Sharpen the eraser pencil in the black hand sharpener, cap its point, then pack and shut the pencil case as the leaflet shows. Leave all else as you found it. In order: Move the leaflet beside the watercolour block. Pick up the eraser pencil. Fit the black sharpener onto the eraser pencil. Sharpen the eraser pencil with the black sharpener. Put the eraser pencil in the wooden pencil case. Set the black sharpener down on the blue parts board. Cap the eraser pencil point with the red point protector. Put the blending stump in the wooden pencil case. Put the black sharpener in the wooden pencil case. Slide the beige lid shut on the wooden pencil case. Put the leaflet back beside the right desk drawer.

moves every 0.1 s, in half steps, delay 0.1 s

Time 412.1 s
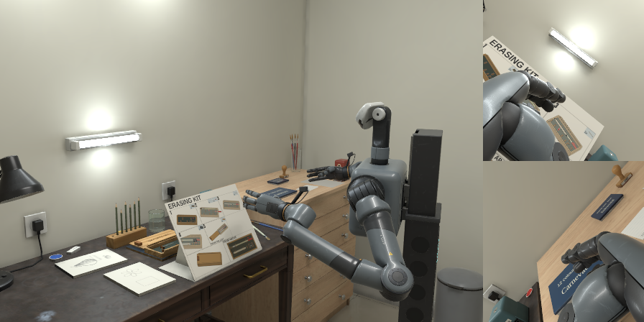C511 R588623811406515469471513595096t517487622i529606624m506607625r482607621e693656745 L520613668489513599597522508096t517513622i529394624m506393625r482393621e614652576

hold
R500496500 L500496500
R500488500e500490500 L500490500e500490500
R500478500e499478499 L500478500e501478501
R500468500e500466497 L500468500e501466501
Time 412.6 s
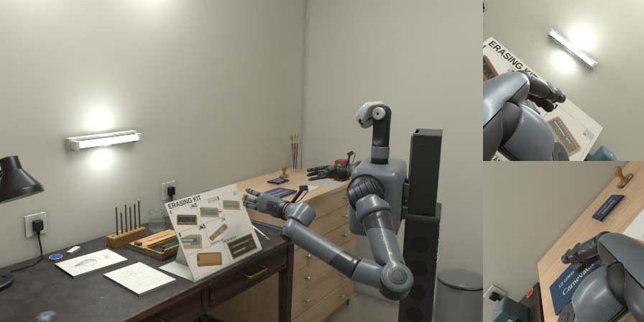C511 R588621811406515469471513595096t517487622i529606624m506607625r482607621e693655746 L520611668489513599597522508096t517513622i529394624m506393625r482393621e613651576

R500460500e500460500 L500460500e500460500
R500452500e501456504 L500452500e496456496
R500448500e502454506 L500446500e492454494
R500452500e503456503 L500452500e496456498
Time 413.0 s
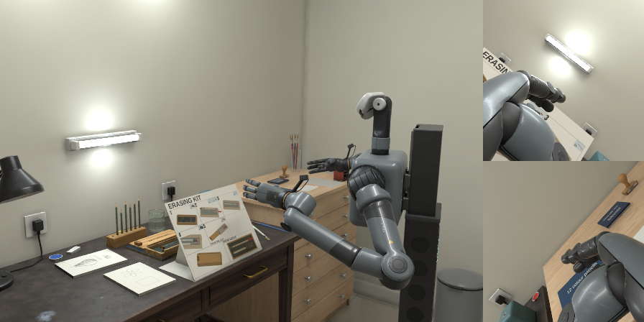C511 R588611812406515469471513595096t517487622i529606624m506607625r482607621e693646746 L520601668489513599597522508096t517513622i529394624m506393625r482393621e613643576

R500458500e500458500 L500460500e500458500
R500460500e499460499 L500460500e501460501
R500460500e499460499 L500458500e500458500
R500458500e500458500 L500458500e500458500
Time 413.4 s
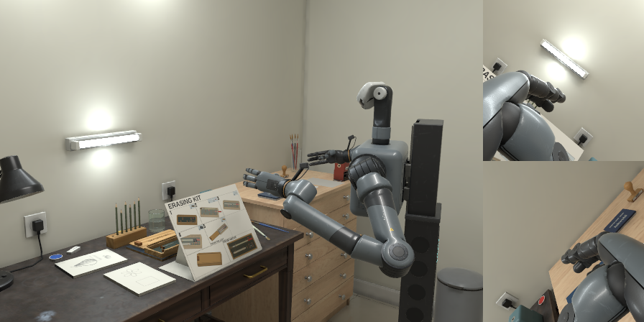C511 R588601812406515469471513595096t517487622i529606624m506607625r482607621e693637746 L520592668489513599597522508096t517513622i529394624m506393625r482393621e612633575

R500456500e501458501 L500458500e500458500
R500460500e501460499 L500460500e501460501
R499462499e500460497 L500460500e500460500
R500458500e500460500 L500458500e500458500
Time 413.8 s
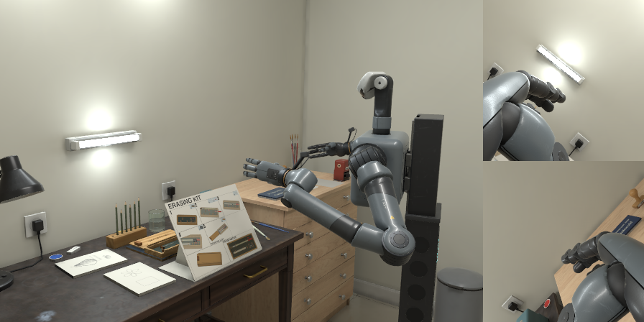C511 R588592812406515469471513595096t517487622i529606624m506607625r482607621e693628747 L520583668489513599597522508096t517513622i529394624m506393625r482393621e612624575

R500458500e500460500 L500458500e500458500
R500460500e500460500 L500460500e501460501
R500460500e500460500 L500460500e500460500
R500462500e500460497 L500462500e501460501
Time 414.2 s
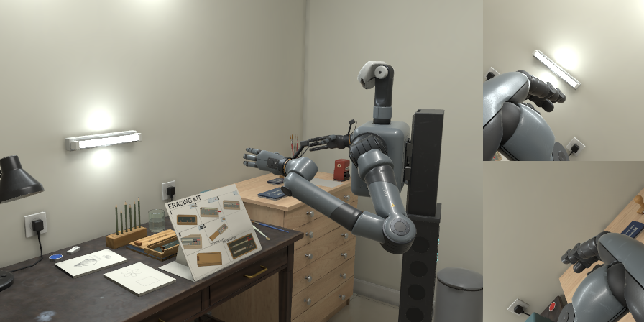C511 R588583811406515469471513595096t517487622i529606624m506607625r482607621e693619747 L520573668489513599597522508096t517513622i529394624m506393625r482393621e612615575

R500460500e500460497 L500460500e503458500
R500458500e500458500 L500458500e500458500
R500458500e500458500 L500460500e500460500
R500466500e499462496 L500466500e505462503
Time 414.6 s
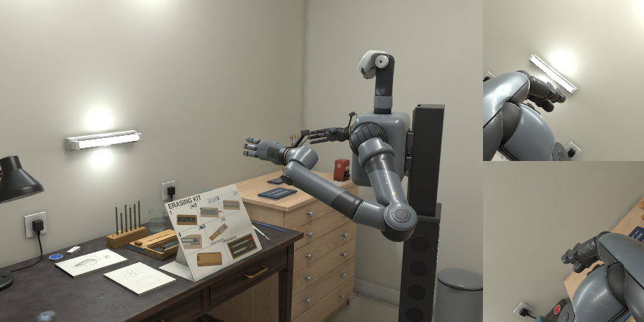C511 R588574811406515469471513595096t517487622i529606624m506607625r482607621e693609746 L520564668489513599597522508096t517513622i529394624m506393625r482393621e612606575

R500478500e498470491 L500478500e508470506
R500490500e498484494 L500490500e507484505
hold
R500498500 L500498500
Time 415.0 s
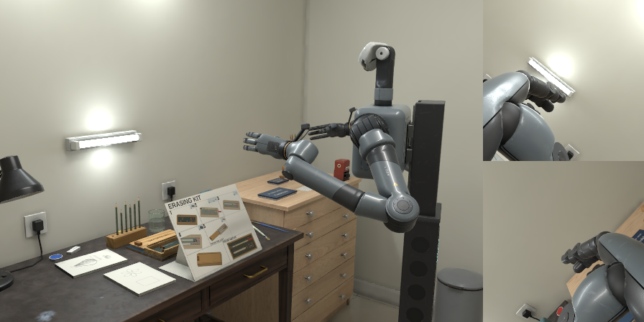C511 R588570811406515469471513595096t517487622i529606624m506607625r482607621e693603745 L520561668489513598597522508096t517513622i529394624m506393625r482393621e614599576

hold
hold
hold
E510499
E536498
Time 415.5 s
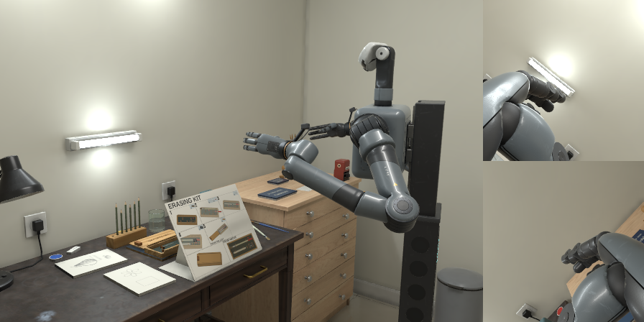C511 R588570811406515469471513595096t517487622i529606624m506607625r482607621e693603745 L520560668489513599597522508096t517513622i529394624m506393625r482393621e614599576

E568496
E596494
E607493
E598494
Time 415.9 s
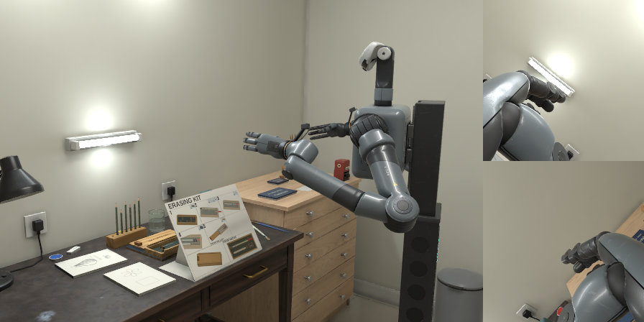C511 R588570811406515469471513595096t517487622i529606624m506607625r482607621e693603745 L520560668489513599597522508096t517513622i529394624m506393625r482393621e614599576

E570496
hold
hold
hold
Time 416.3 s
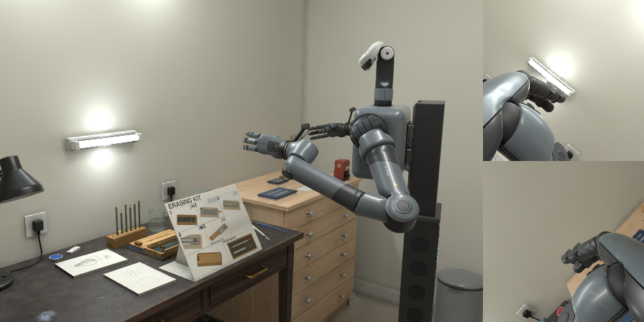C511 R588570811406515469471513595096t517487622i529606624m506607625r482607621e693603745 L520560668489513599597522508096t517513622i529394624m506393625r482393621e614599576

hold
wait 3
R500494500 L500494500
R500480500e500482500 L500480500e500482500
R500464500e500464500 L500464500e500464500
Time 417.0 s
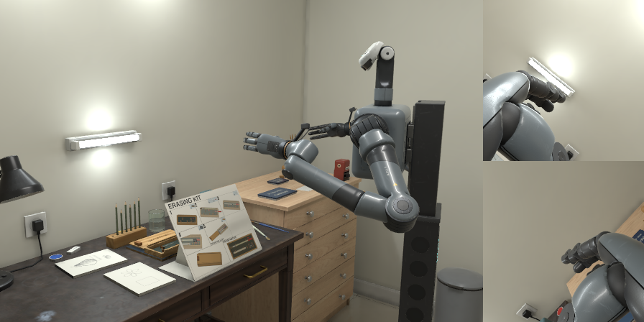C511 R588570811406515469471513595096t517487622i529606624m506607625r482607621e693603746 L520560668489513599597522508096t517513622i529394624m506393625r482393621e613599576

R500454500e500456502 L500454500e498456498
R502454500e502456504 L500454500e496456497
R500460500e500460500 L500460500e500460500
R500474500e497468494 L500474500e509468505
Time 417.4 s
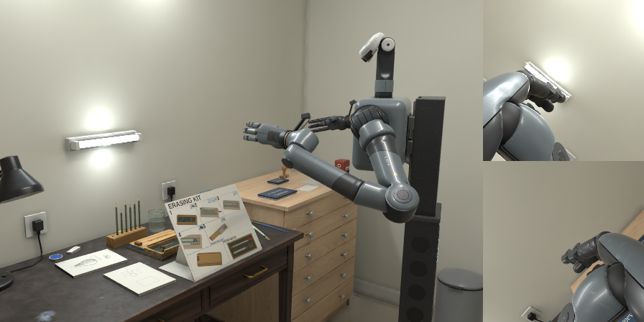C511 R588560811406515469471513595096t517487622i529606624m506607625r482607621e693594746 L520551668489513599597522508096t517513622i529394624m506393625r482393621e613591575

hold
hold
hold
L500498500
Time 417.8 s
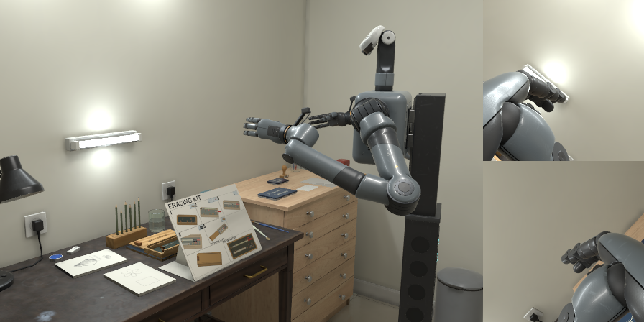C511 R588557812406515469471513595096t517487622i529606624m506607625r482607621e693590745 L520548668489513599597522508096t517513622i529394623m506393625r482393621e614587576

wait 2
Lr500505501
Lr502527499
Lr505559478
Lr504557453
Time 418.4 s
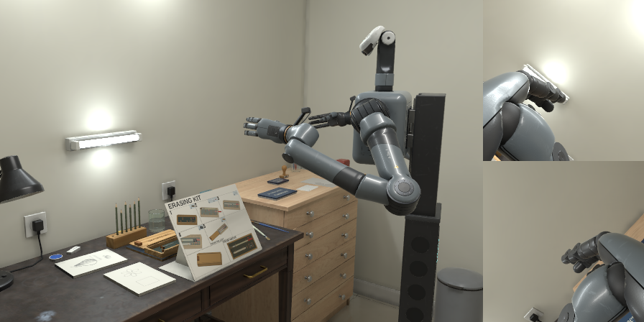C511 R588557811406515469471513595096t517487622i529606624m506607625r482607621e693590745 L520547668489513599597522508096t517513622i529394624m506393625r483404622e614587576

Lr502532450
hold
hold
Lr500500497
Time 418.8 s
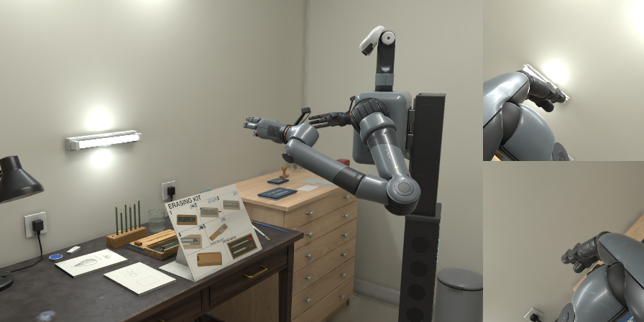C511 R588557811406515469471513595096t517487622i529606624m506607625r482607621e693590745 L520547668489513599597522508096t517513622i529394623m506393625r487460570e614587576

B500500501
B500500506
B500500514
B500500523
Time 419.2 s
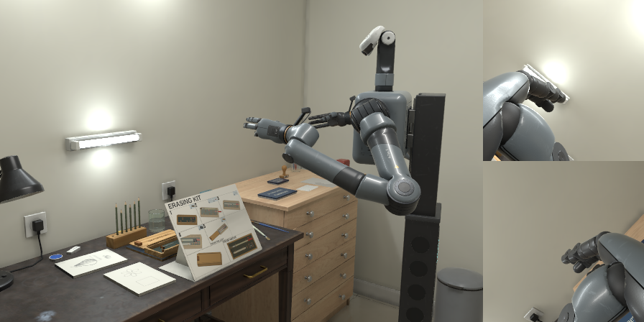C511 R587557811406515469470513595096t517487622i529606624m506607625r482607621e693590746 L520547667488513598597522509096t517513622i529394623m506393625r487460567e614587576

R498500498 L500500498 B500500531
B500500538
R498498498 L500500498 B500500545
B500500551
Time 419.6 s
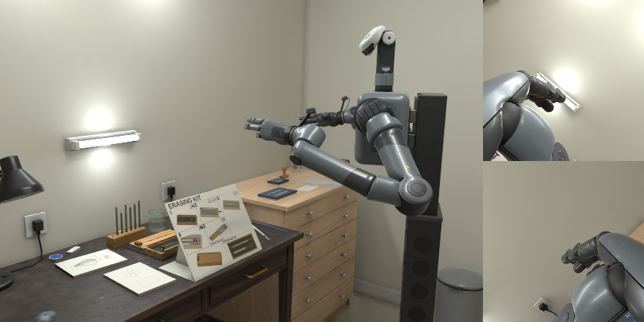C511 R575557806409515461462513592096t517487622i529606624m506607625r482607621e686590750 L521547657480513597596522517096t517513622i529394624m506393625r487460567e623587574

B500500557
R498500500 L500500498 B500500563
B500500568
B500500573
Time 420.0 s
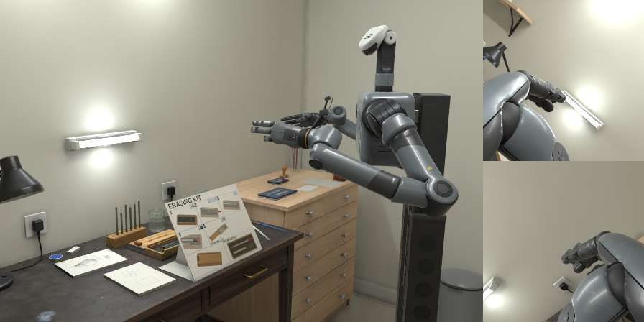C511 R553557793418515446447513584096t517487622i529606624m506607625r482607621e672590757 L526547637464513592592522533096t517513622i529394623m506393625r487460567e640587573

R500500498 B500500576
B500500579
B500500581
B500500583
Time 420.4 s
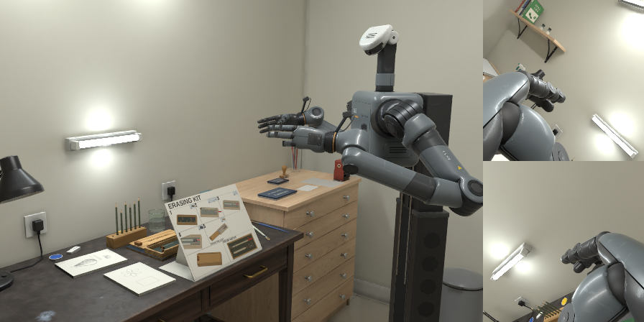C511 R528557771432515428430513570096t517487622i529606623m506607625r482607621e652590763 L537547612444513582582522553096t517513622i529394624m506393625r487460567e662587576

B500500584
B500500583
B500500582
B500500580
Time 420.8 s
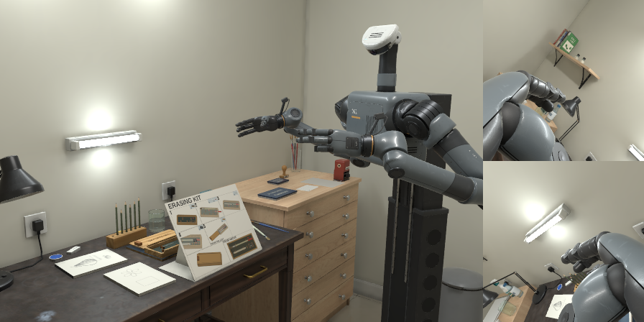C511 R507557740452515414414513550096t517487622i529606624m506607625r482607621e629590763 L555547589425513565566522572096t517513622i529394624m506393625r487460567e686587586

B500500577
B500500574
B500500570
B500500565
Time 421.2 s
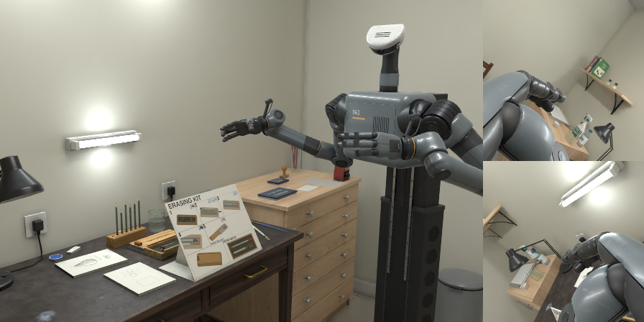C511 R495557707474515405405513528096t517487622i529606624m506607625r482607621e608590759 L577547572412513546547522585096t517513622i529394624m506393625r487460567e705587599

B500500558
B500500552
B500500546
R499500503 B500500539
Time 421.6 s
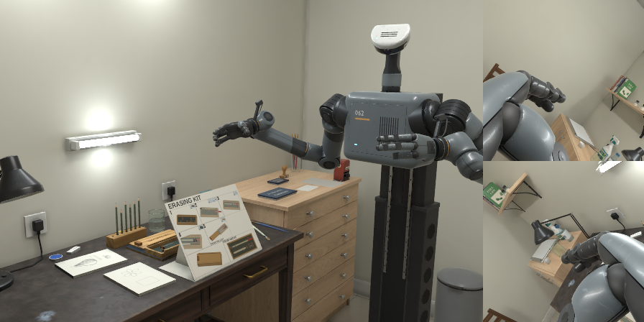C511 R491557681491515402401513511096t517487622i529606623m506607625r482607621e593590752 L597547563405513529531522593096t517513622i529394624m506393625r487460567e717587613

B500500532
L498498501 B500500524
R501500502 B500500516
L498500501 B500500507
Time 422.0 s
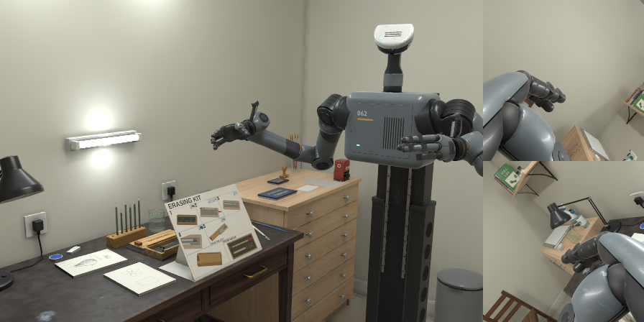C511 R491557666502515401401513500096t517487622i529606624m506607625r482607621e585590747 L608547559403513519521522595096t517513622i529394624m506393625r487460567e723587621

R499500503 B502500498
B507500489
B513500477
R497502497 L494502496 B519499466
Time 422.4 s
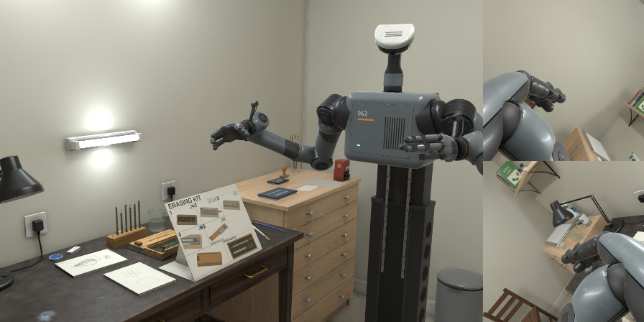C511 R490557665502515401401513500096t517487622i529606624m506607625r482607621e584590746 L608547558403513519521522595096t517513622i529394624m506393625r487460567e722587620

R496502497 B525499456
B531499449
B536498442
R498500501 B540498434
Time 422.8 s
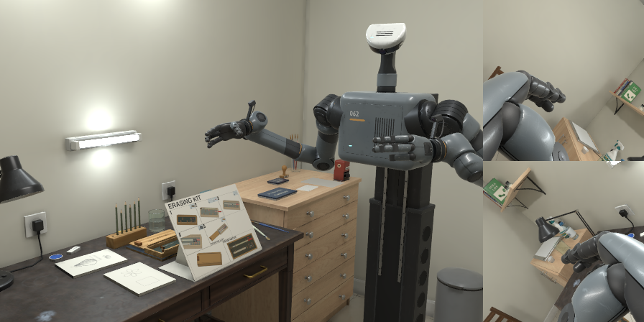C511 R483557676490515402402513513096t517487622i529606623m506607625r482607621e587590744 L586547555406513530533522592096t517513622i529394624m506393625r487460567e708587602

L496500501 B543497429
B546497425
R497502503 B548496422
B548496422
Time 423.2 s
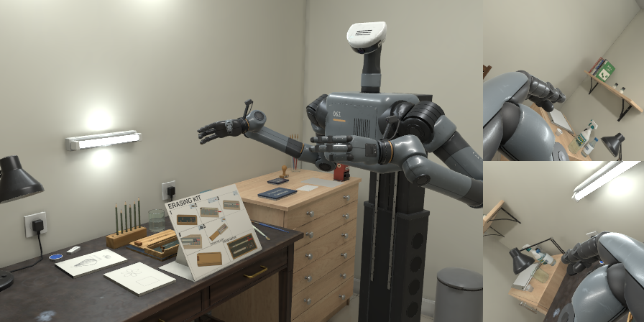C511 R474557696469515406407513533096t517487622i529606624m506607625r482607621e590590740 L549547556414513550552522583096t517513622i529394623m506393625r487460567e678587575

B548496422
B547497426
B545497429
B542497432
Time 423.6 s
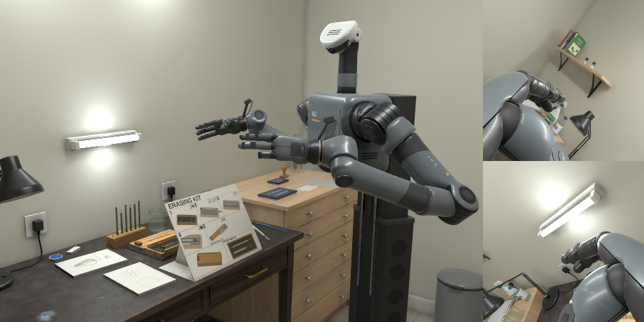C511 R468557720447515416417513554096t517487622i529606624m506607625r482607621e592590736 L508547566429513569570522568096t517513622i529394623m506393625r487460567e638587554

B538497437
R502500501 B534498446
B529498455
R503498499 B523499464
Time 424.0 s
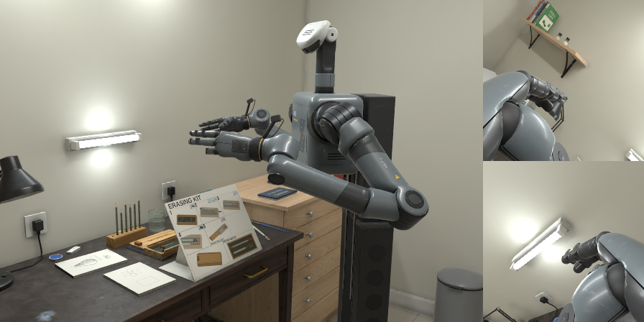C511 R468557740432516428430513570096t517487622i529606623m506607625r482607621e593590731 L477547581444513582582522553096t517513622i529394624m506393625r487460567e603587544

B517499473
L505498497 B510499484
R503498497 L507498496
hold
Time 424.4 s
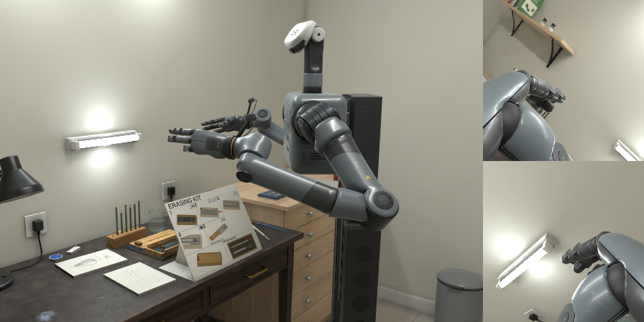C511 R469557749426516434436513575096t517487622i529606623m506607625r482607621e592590729 L464547590451513586586522546096t517513622i529394623m506393625r487460567e586587542

hold
L500500500
hold
hold
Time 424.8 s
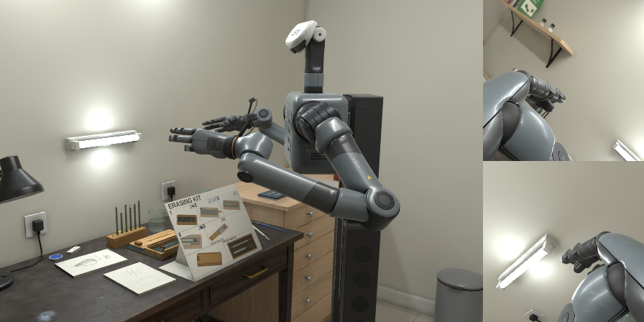C511 R470557748426515434436513575096t517487622i529606623m506607625r482607621e592590729 L465547590451513586586522546096t517513622i529394623m506393625r487460567e587587543

hold
hold
hold
hold
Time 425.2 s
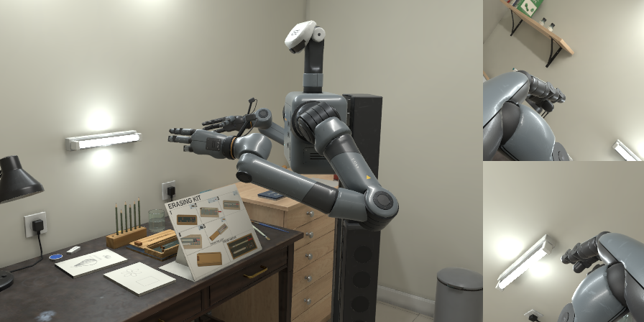C511 R470557748426515434436513576096t517487622i529606623m506607625r482607621e592590729 L465547590451513586586522546096t517513622i529394624m506393625r487460567e586587543

hold
L499498502502500499500
L499494504511502499500
L496486507521506498500
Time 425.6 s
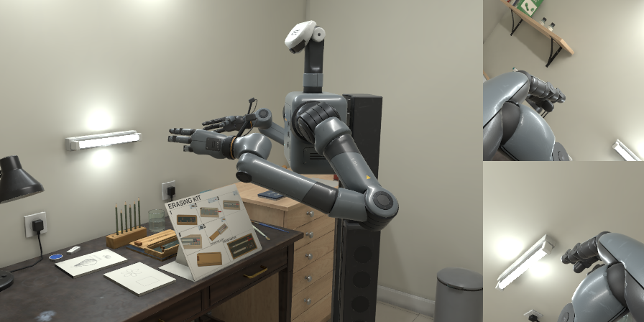C511 R470557749426515435436513576096t517487622i529606623m506607625r482607621e593590729 L465547590451513586586521546096t517513622i529394623m506393625r487460567e586586542

L492480512530508496500
L489474516542510493500e476512497
L487468517553514490500e470514497
L484464518562518487500e462520502
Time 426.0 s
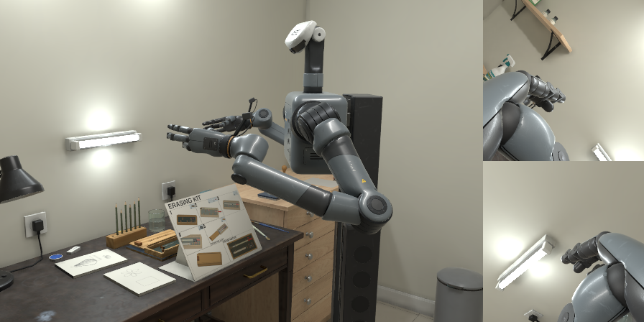C511 R470557749426515435436513576096t517487622i529606623m506607625r482607621e593590729 L463542593456494590589508544096t517513622i529394623m506393625r487460567e582589543

L482462520570522483500e457522506
L479462523577528479500e450524506
L474462526583532474500
L467466528589538467500
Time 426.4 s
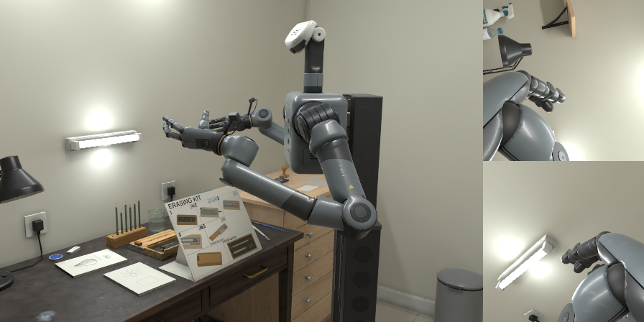C511 R470557748426515435436513576096t517487622i529606623m506607625r482607621e593590729 L460533597468453582595477523096t517513622i529394623m506393625r487460567e572594544

L461472533590544462500
L457480542592550456500
L450490556592556448500
L448500572591560439500
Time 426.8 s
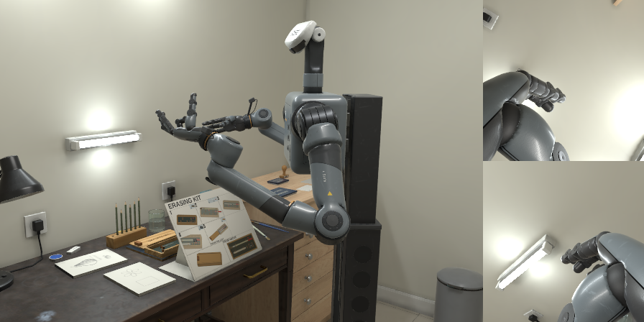C511 R470557748426515435436513576096t517487622i529606623m506607625r482607621e593590729 L452525603471416545582454466096t517513622i529394623m506393625r487460567e557599547

L449512591586564433500
L453524613580568425500
L461536634574572417500
L468546647570570410500
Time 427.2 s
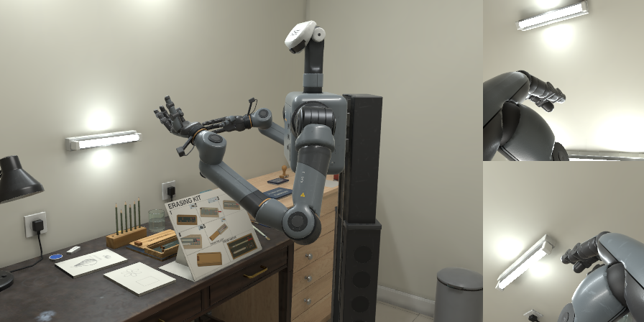C511 R470557748426516435436513576096t517487622i529606623m506607625r482607621e593590729 L439527621440420510527469409096t517513622i529394623m506393625r487460567e538600552

L471548650569564399500e403478534
L471542644566552388500e400472544
L477538631557538383500
L496540628544528386500
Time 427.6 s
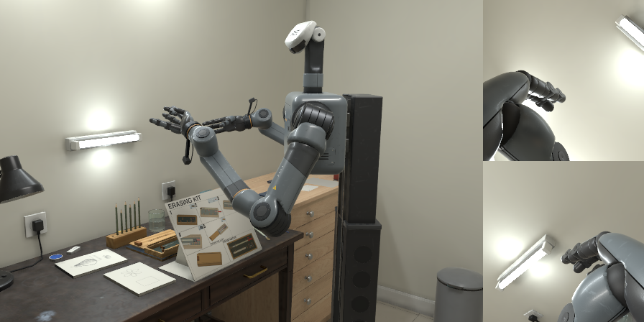C511 R470557749426515435436513576096t517487622i529606623m506607625r482607621e593590729 L431538654405475518476524406096t517513622i529394623m506393625r487460567e518597561

L521546629528524387500
L546556628513524391500e434460570
L563572620497520395500e436450563
L561588597483512401500e438442555
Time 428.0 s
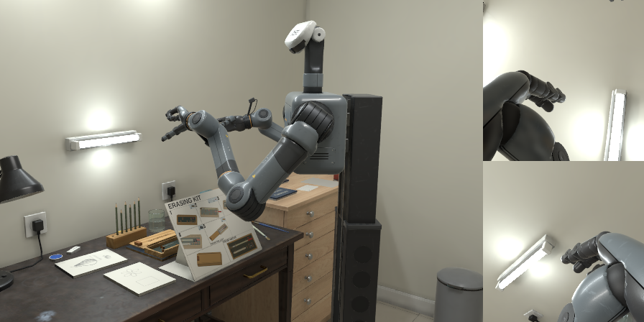C511 R470557749426515435436513576096t517487622i529606623m506607625r482607621e593590729 L435552684421548539496559419096t517513622i529394623m506393625r487460567e502590578

L549600566469502408500e439434545
L537600536460490415500e443428538
L529590508455480426500e451426534
L524572488454474437500e458428530
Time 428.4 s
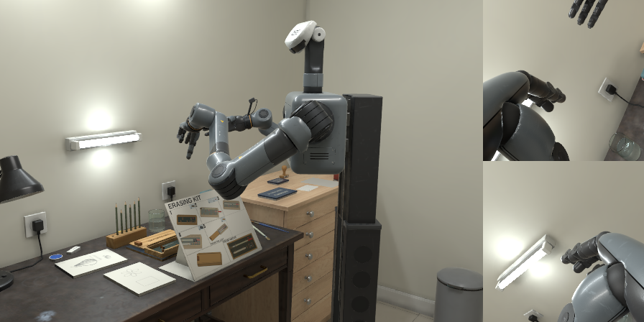C511 R470557749426515435436513576096t517487622i529606623m506607625r482607621e593590729 L448575700474593524529532410096t517513622i529394623m506393625r487460567e489577588

L522552475454470445500e464430529
L518536468455470454500e473434530
L514522467459470463500e479440529
L514510467463470470500e483444524
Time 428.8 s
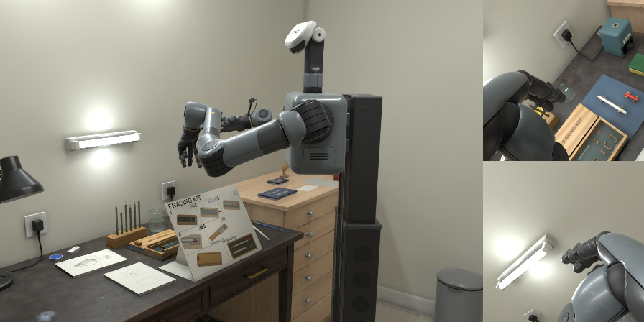C511 R470557749426515435436513576096t517487622i529606623m506607625r482607621e593590729 L455588694515598488552482416096t517513622i529394623m506393625r487460567e481562595

L511500468465472475500e488450521
L508496471470476481500e490456520
L507492477475480486500e494462515
L506492481480484490500e496472513
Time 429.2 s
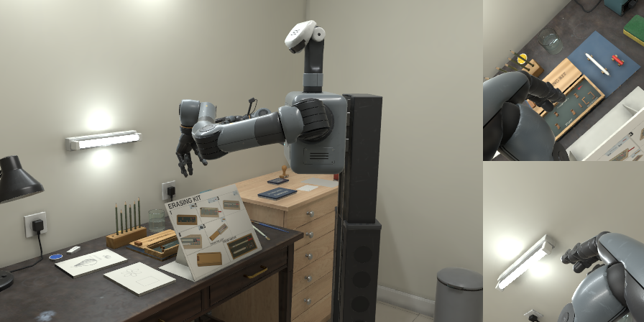C511 R470557749426515435436513576096t517487622i529606623m506607625r482607621e592590729 L458589687538587469561452437096t517513622i529394623m506393625r487460567e479551599

L504492487488490492500e497482510
L502494492493494496500e498488506
L499498496
hold
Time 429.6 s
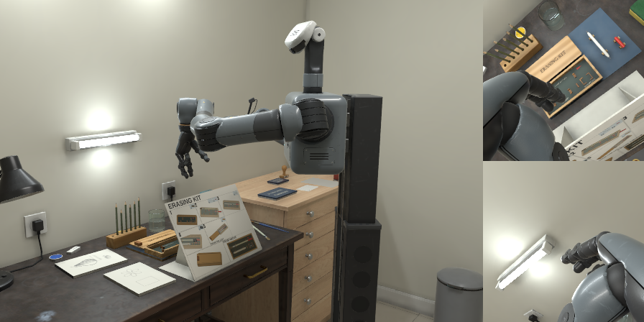C511 R470557749426515435436513576096t517487622i529606623m506607625r482607621e592590729 L459587683546581464563441449096t517513622i529394623m506393625r487460567e478546601

L501500498500500500500
hold
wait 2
L500528500t500496501i500503501m500504500e497492497
L500558500t500491502i499509501m500510500e499502498
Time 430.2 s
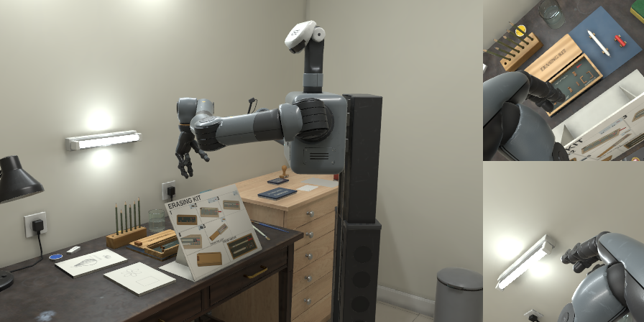C511 R470557749426515434436513576096t517487622i529606623m506607625r482607621e592590729 L459587683546581464563441449096t517513622i529394623m506393625r487460567e478546601

L500568500t500490501i499511501m500512500e502518499
L502564501500500500500t500488501i499512500m500512500
L500538500t500488500i499511500m500512500
L500512500t500489500i499511500m500512500
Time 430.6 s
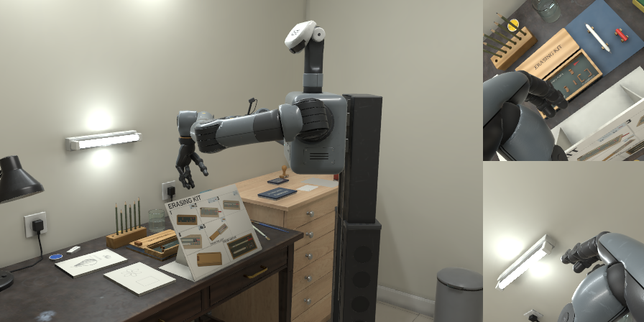C511 R470557749426515435436513576096t517487622i529606623m506607625r482607621e592590729 L459600683546581463563441450078t517501624i528407625m506406625r487460567e478549601

Lt500489500i499511500m500512500
Lt500489500i499511500m500511500
Lt500491500i500505500m500505500
Lt500498500i500504500m500504500
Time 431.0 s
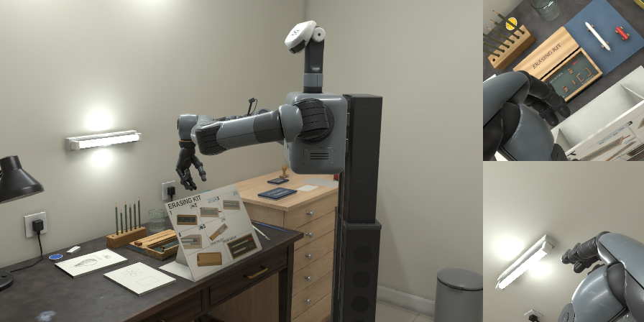C511 R470557749426515434436513576096t517487622i529606623m506607625r482607621e592590729 L459602683546581463563441450049t517487624i526421625m506421625r487460567e478550601

Lt500498500
L501502498t500496499i500504499m500503499r500500499
L505510497t500499500i500502500m500502500r500501500
L510518495t500496500i500504500m500504500r500500501
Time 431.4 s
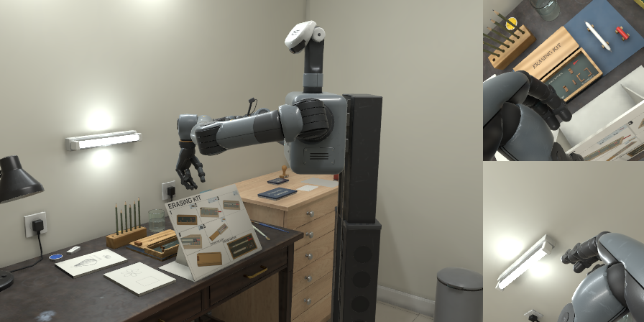C511 R470557749426515434436513576096t517487622i529606623m506607625r482607621e592590729 L459602683546581463563441450039t517481623i526426624m506426624r487460566e478550600

L515528492t500496500r500500501
L517532490500502500500t500498500i500501500m500501500
L517532490t500490498i500505499m500505499r500500498
L516528488t500499500i500501500m500501500r500500499
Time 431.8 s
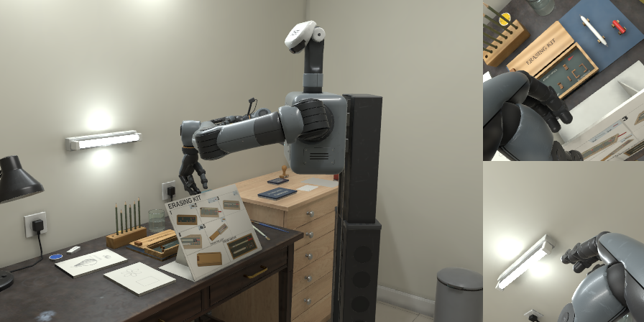C511 R470557749426515434436513576096t517487622i529606623m506607625r482607621e592590729 L462608681546581463563441449033t517478624i526429625m506429624r487460567e479553598

L514522489t500495499i500503499m500503499
L509516492t500503501i500498501m500499501r500500501
L506508495
L502502499
